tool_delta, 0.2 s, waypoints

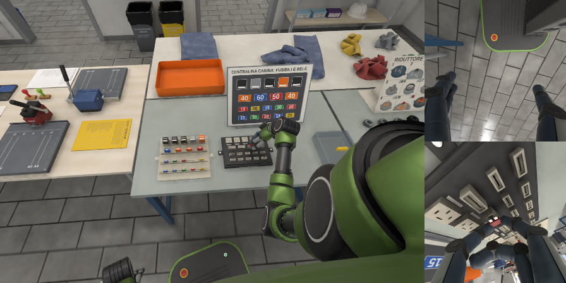R 190 799 523, -54 84 -1, -34 -23 -91, 0, tips 0 -12 147, 12 17 148, -12 -21 97. L -272 935 -69, -4 100 3, 24 4 -97, 126, tips 0 75 145, 12 -74 147, -12 -74 147. Base. Head -21 56. Camera 1655, 0 83 56, 100 0 0

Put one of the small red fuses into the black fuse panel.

R502499502t500507497i500489496m500500500 E500500
